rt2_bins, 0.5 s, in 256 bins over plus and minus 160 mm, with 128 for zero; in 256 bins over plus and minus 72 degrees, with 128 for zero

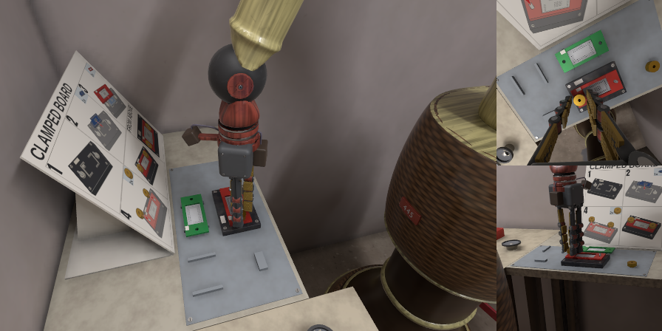R 556 -50 50, 0 0 -100, -35 -94 0, 33. Camera 627 354 492, -17 -76 -63, -98 21 0

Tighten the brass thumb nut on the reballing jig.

0 128 128 128 128 128 129 215
